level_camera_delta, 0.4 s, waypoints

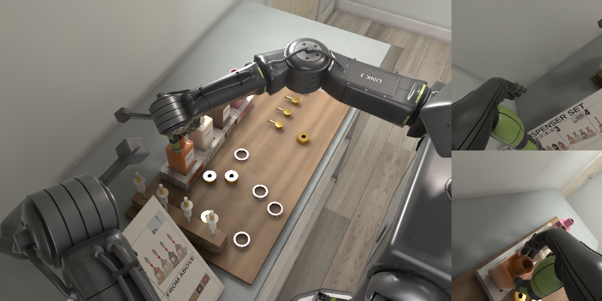R -120 774 654, 0 100 -1, 6 1 100, 40, tips 15 19 124, 24 75 125, 7 74 125, -10 41 63, -22 40 56. L -216 509 243, 0 100 0, 86 0 -51, 96, tips 15 12 123, 21 -106 124, 4 -106 125, -13 -107 122, -28 -104 102. Base. Camera 920, -1 78 63, 100 1 0

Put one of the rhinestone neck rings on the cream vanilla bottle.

R499491500500500500501t500500500i500500500m500499500r500500502l500499504 L500500500t500500500 B500500500
